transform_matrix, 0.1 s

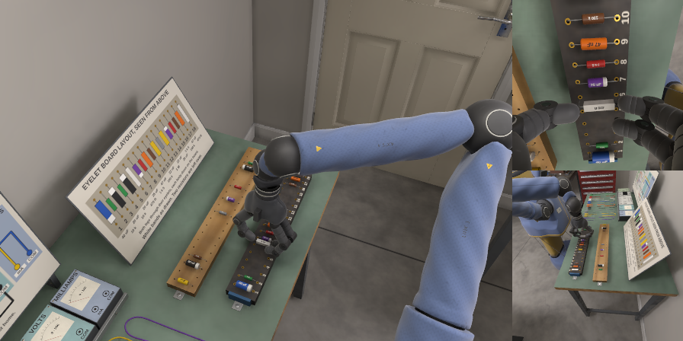R 506 -467 898, -2 21 -98, -100 9 4, 42, tips 0 -33 159, 15 33 160, -15 29 159. Base. Camera 232 147 1945, 28 -60 -75, -91 -42 0
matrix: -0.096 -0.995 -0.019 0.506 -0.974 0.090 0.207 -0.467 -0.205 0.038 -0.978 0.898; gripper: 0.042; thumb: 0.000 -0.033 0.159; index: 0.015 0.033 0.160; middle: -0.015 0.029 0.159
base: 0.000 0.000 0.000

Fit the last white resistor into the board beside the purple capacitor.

matrix: -0.099 -0.995 -0.021 0.506 -0.974 0.092 0.206 -0.467 -0.203 0.041 -0.978 0.892; gripper: 0.027; thumb: 0.000 -0.031 0.158; index: 0.015 0.029 0.159; middle: -0.015 0.029 0.160
